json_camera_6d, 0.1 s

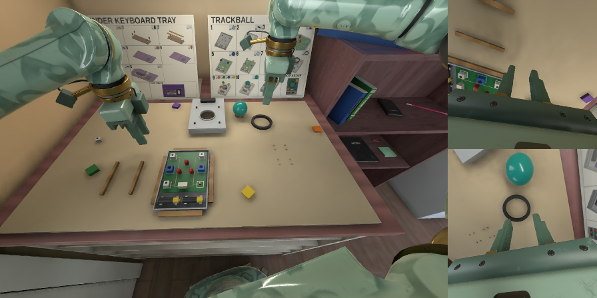R 133 -164 465, -1 62 78, 16 -77 62, 38. L -219 -37 404, 1 64 77, -15 -76 63, 28. Base. Head -16 51. Camera 364, 0 -63 -78
{"right": {"position": [0.133, -0.164, 0.465], "rotation": [-0.987, -0.133, 0.093, 0.162, -0.770, 0.617], "gripper": 0.038}, "left": {"position": [-0.219, -0.037, 0.404], "rotation": [-0.988, 0.127, -0.087, -0.153, -0.762, 0.630], "gripper": 0.028}, "base": [0.000, 0.000, 0.000], "head": [-0.277, 0.893]}

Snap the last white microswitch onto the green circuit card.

{"right": {"position": [0.149, -0.179, 0.478], "rotation": [-0.983, -0.148, 0.105, 0.181, -0.772, 0.610], "gripper": 0.038}, "left": {"position": [-0.249, -0.072, 0.433], "rotation": [-0.981, 0.156, -0.119, -0.196, -0.762, 0.618], "gripper": 0.028}, "base": [0.000, 0.000, 0.000], "head": [-0.277, 0.893]}
